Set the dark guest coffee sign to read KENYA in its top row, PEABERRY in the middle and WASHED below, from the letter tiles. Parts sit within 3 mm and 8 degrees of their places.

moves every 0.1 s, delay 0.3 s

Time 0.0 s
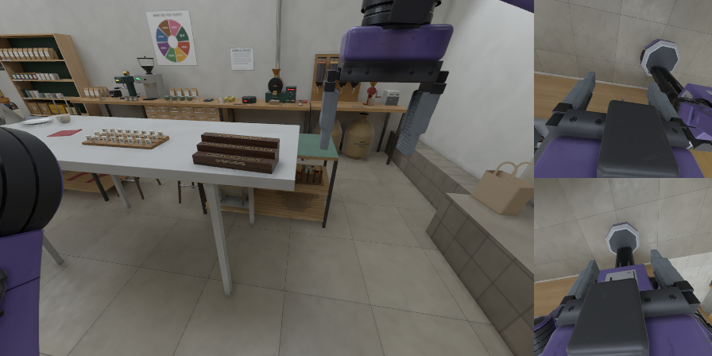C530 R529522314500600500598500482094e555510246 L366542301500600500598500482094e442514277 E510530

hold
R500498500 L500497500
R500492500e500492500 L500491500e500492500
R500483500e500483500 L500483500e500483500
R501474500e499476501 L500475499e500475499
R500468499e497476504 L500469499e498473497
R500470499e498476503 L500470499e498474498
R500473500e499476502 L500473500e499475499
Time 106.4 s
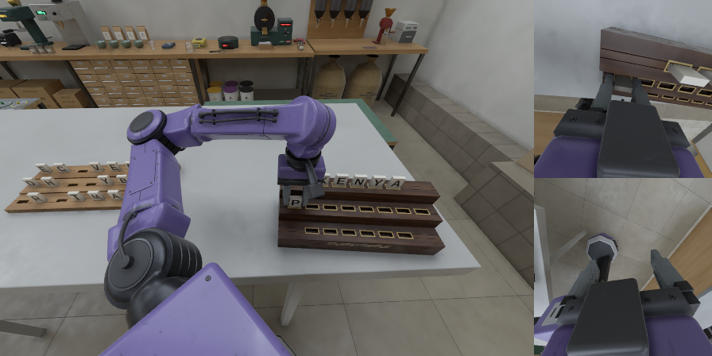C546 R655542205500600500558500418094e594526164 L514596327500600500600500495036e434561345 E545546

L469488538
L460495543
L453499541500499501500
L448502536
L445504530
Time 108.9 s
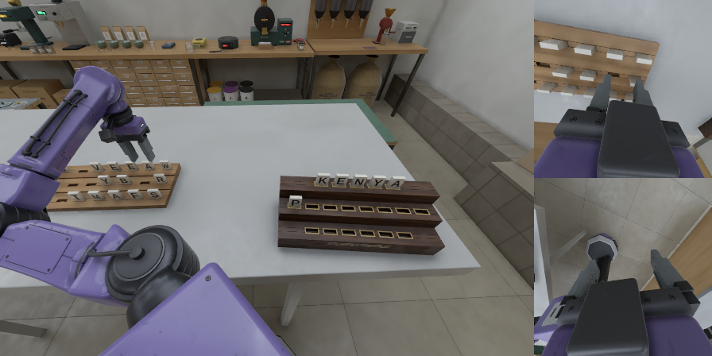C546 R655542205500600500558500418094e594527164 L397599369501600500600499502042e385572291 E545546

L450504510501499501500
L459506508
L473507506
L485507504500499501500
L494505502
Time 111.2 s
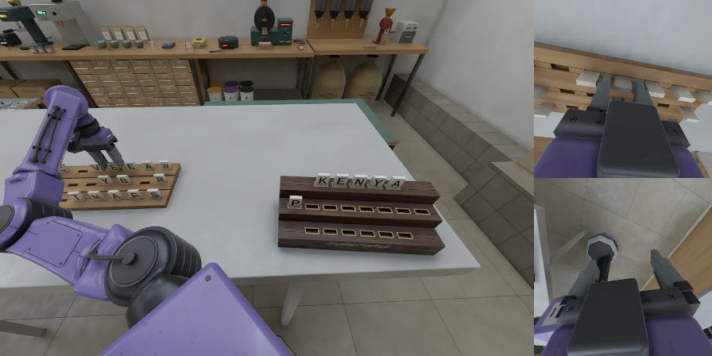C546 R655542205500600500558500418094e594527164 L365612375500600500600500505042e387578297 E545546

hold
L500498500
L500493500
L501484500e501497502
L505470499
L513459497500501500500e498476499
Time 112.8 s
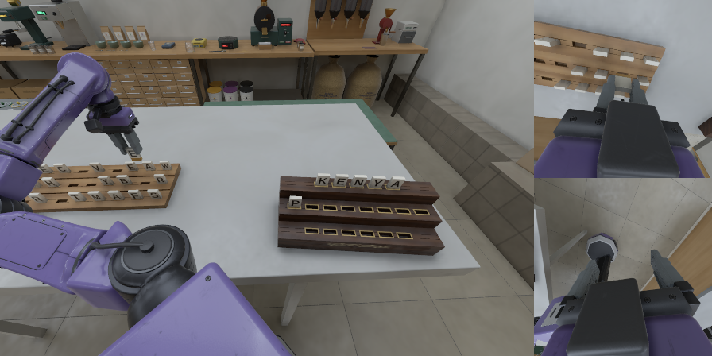C546 R655542205500600500558500418094e594527163 L396592369499600501600501503029e385562290 E545546

L566495487500501499500e505494517
L566494488e507493522
L565495488499501499500e510490526
L566494488e512491530
L566494487500501499500e515493534
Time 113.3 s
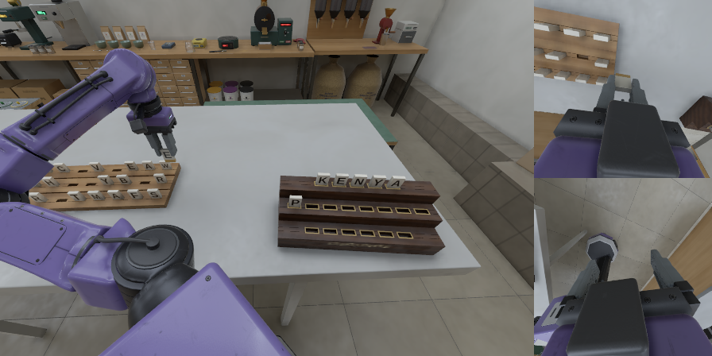C546 R655542205500600500558500418094e594527164 L426589364499600501600501502029e387557293 E545546

L566494487500502499500e518503542
L566494487e524513551
L565494487e532531561
L562494486
L558494486
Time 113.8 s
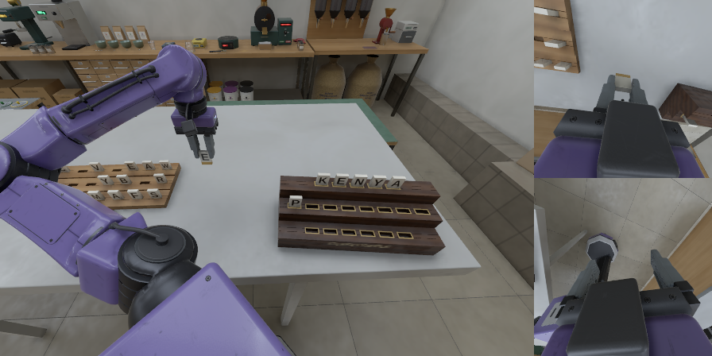C546 R655542205500600500558500418094e594527164 L455586358499600500600501500029e393553308 E545546

L548493487500501499500
L536493489
L525493490
L520493490
L518495490
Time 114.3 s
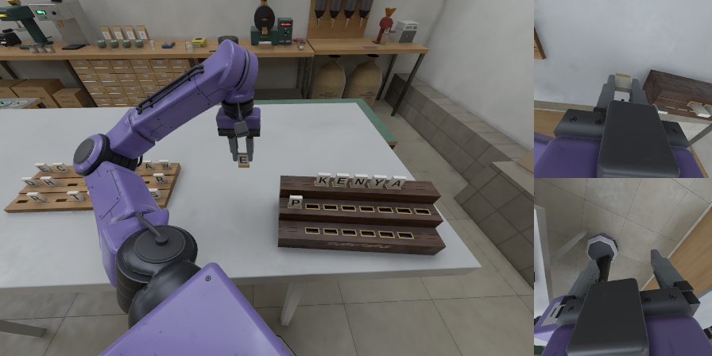C546 R655542205500600500558500418094e594526163 L482583352500600499600500499029e411569333 E545546

L519495491
L527494486500501500500e522490511
L540490477e533483515
L550490468e542478516
L555493463500501499500e546474513
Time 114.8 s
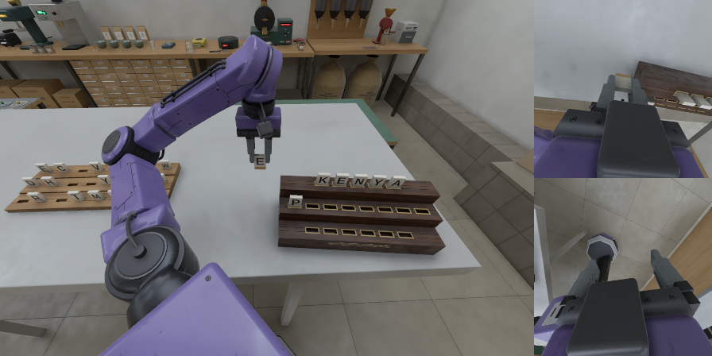C546 R655542205500600500558500418094e594526164 L492581348500600500600500499029e420567340 E545546

L554503464500501499500e544479510
L550515466e540482506
L540526473500501499500e531490504
L527533482e518499503
L514531491499502498500
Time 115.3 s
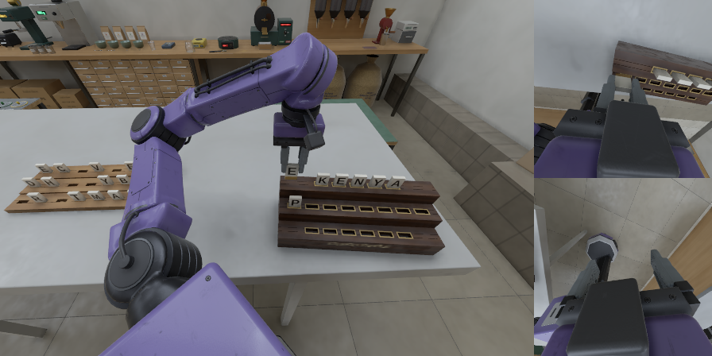C546 R655542205500600500558500418094e594527164 L513578335499600500600501497029e438558346 E545546

L506525496
L501515499
hold
hold
hold
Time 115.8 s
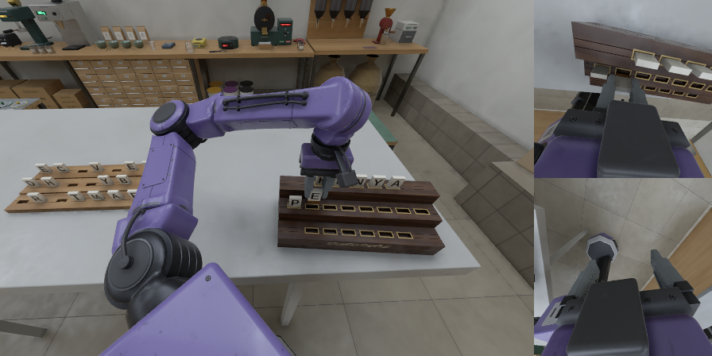C546 R655542205500600500558500418094e594526164 L525591327500600500600500495029e447557347 E545546

hold
L500500500
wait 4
L500502500
L500503500
L500505500
L500505500
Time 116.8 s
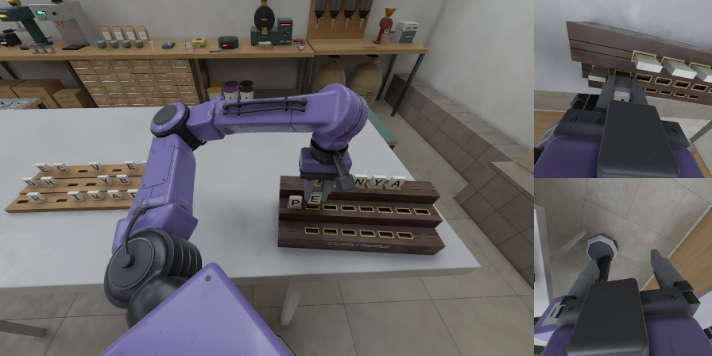C546 R655542205500600500558500418094e594526164 L525592327500600500600500495029e446558348 E545546

L500506500
L500506500
L500506500
L500506500
L499506500
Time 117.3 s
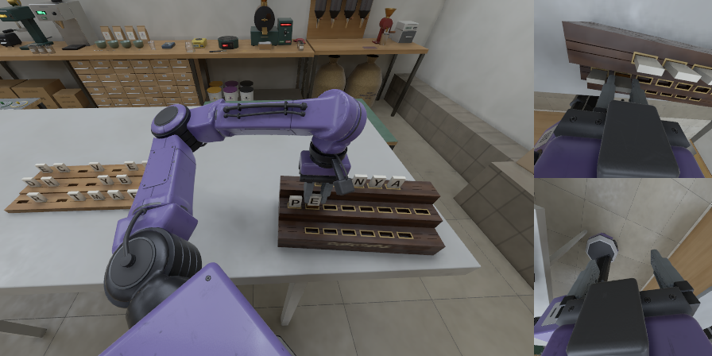C546 R655542205500600500558500418094e594526164 L525595327500600500600500495029e446559348 E545546

L499506500
hold
hold
hold
L500500500
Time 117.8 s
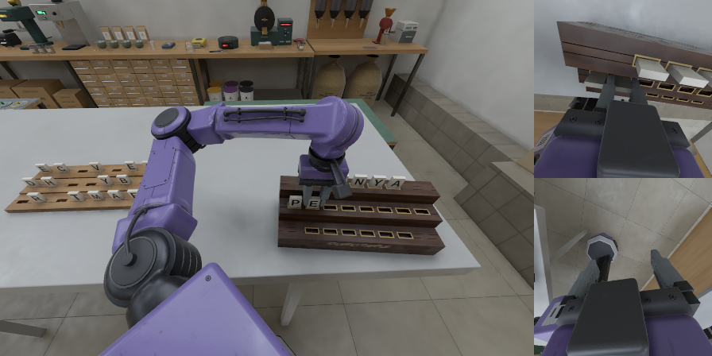C546 R655542205500600500558500418094e594527164 L525597327500600500600500495029e446560348 E545546

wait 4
L500501500500500500510
L500501500500500500507
L500502500
hold
L500498500
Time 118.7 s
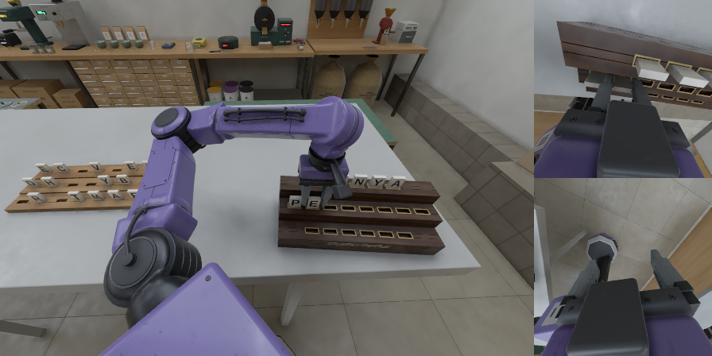C546 R655542205500600500558500418094e594526164 L525597327500600500600500495036e446560348 E545546

L500491500
L499479500
L496466502
L489457507500499500506
L477457515e478477490
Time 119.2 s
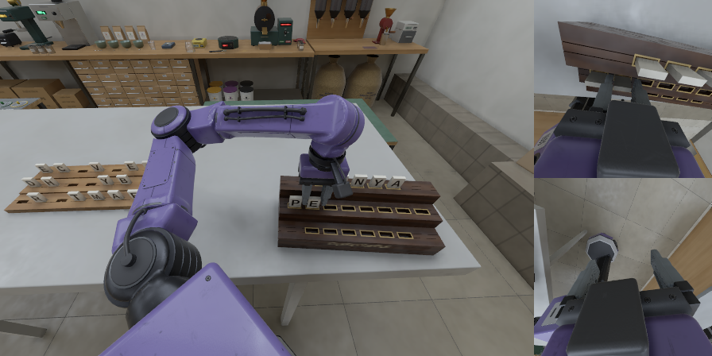C546 R655542205500600500558500418094e594526164 L525596327500600500600500495036e446560348 E545546

L465466523e465482487
L455479529500499500500
L450493533
L448506535500499501500
L448515534500499501500
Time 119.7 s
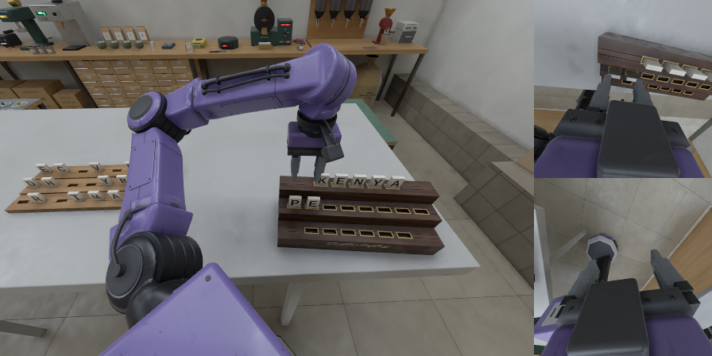C546 R655542205500600500558500418094e594527164 L516579333501600500600499496042e439551345 E545546

L448519532
L446519528500499501500
L444517525
L441515522501498501500
L440515520e466531471
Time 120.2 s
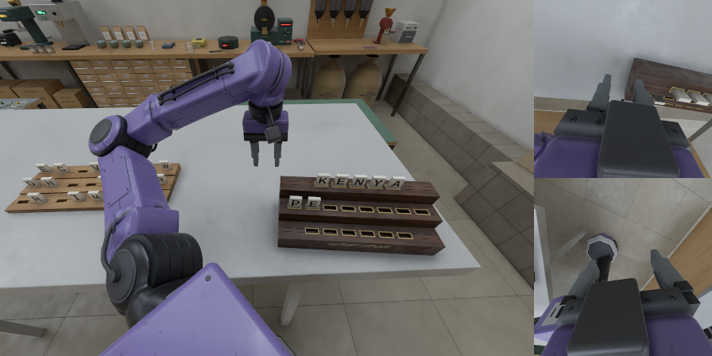C546 R655542205500600500558500418094e594527163 L493583347501600500600499497042e418560338 E545546

L440514518e467522467
L439513517500499502500e468515463
L439512517e472512463
L439512517500498501500e476510464
L439513517e480508466
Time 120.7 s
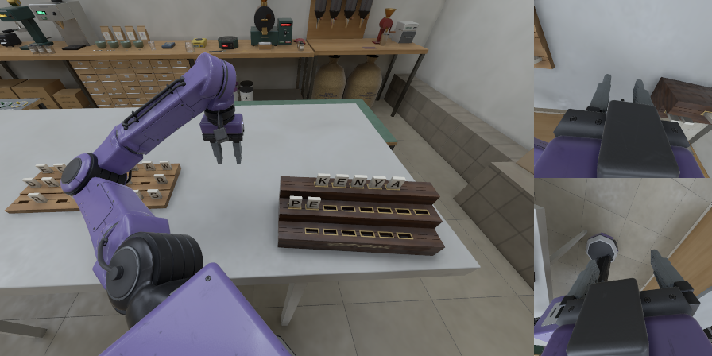C546 R655542205500600500558500418094e594527163 L467589357501600500600499499042e402575325 E545546

L438513517e484508469
L438512517500499501500e487507472
L438512517e490506476
L438512517500498501500e492502480
L438511517e493501482
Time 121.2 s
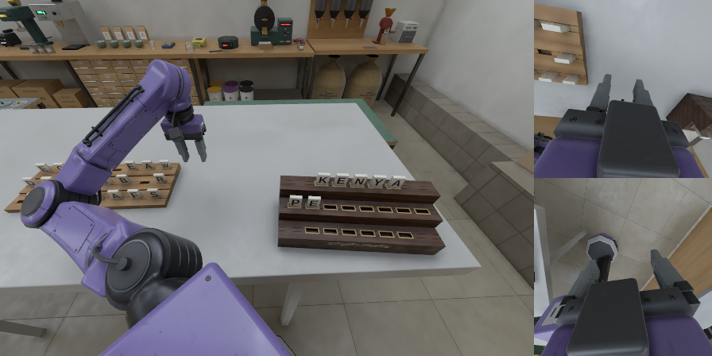C546 R655542205500600500558500418094e594526164 L440595364501600500600499501042e392579310 E545546

L439509517e495498487
L440507516501499502500e496496490
L444505515e497494493
L451505513501499501500e498493497
L463507510501499501500e499496499
